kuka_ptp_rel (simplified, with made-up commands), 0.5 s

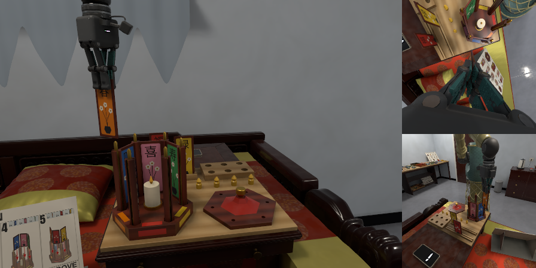R joints 134 -2 30 78 -23 -61 4, 840 45 567, 1 0 -100, -50 87 0, 3. Torso joints 667. Base. Camera 166 191 599, 82 -52 -25, -54 -84 -1

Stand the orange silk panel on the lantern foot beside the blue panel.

PTP_REL {A1 12.51, A2 -0.98, A3 -0.69, A4 13.78, A5 6.72, A6 3.27, A7 18.64}
GRIP(0.0)
SET_torso({t1 -0.8})
